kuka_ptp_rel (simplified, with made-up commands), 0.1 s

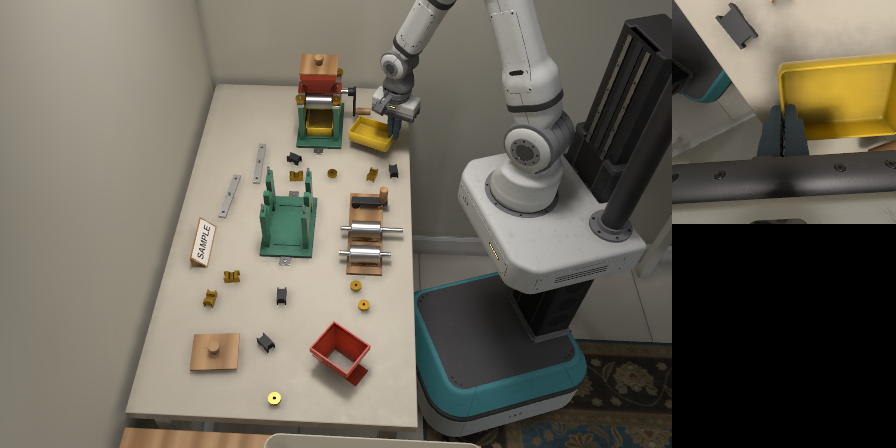R joints 56 22 136 -1 22 -102, 258 -311 57, 0 1 -100, 74 -68 -1, 2. Torso joints 482. Base. Camera 714 795 1142, -17 -61 -77, -96 27 -1

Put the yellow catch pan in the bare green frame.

PTP_REL {A1 -0.69, A2 -3.33, A3 -1.20, A4 -0.34, A5 4.98, A6 4.04}
GRIP(0.3)
